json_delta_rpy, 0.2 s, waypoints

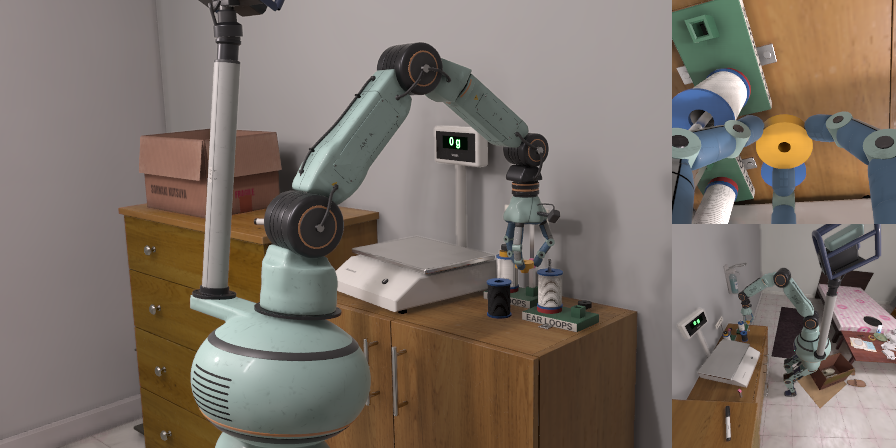R 507 -117 949, -1 0 -100, -74 67 1, 35, tips 0 -25 146, 22 13 146, -23 13 146. Base. Camera -1002 -1201 1405, 65 74 -19, 75 -67 -4

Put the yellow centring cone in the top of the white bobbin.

{"arm": {"position": {"x": 35.1, "y": -2.3, "z": 28.2}, "grip": 0.14, "thumb": {"thumb_x": 0.0, "thumb_y": 9.9, "thumb_z": -4.0}, "index": {"index_x": -13.8, "index_y": -8.1, "index_z": -6.2}, "middle": {"middle_x": 12.5, "middle_y": -7.1, "middle_z": -5.6}}}
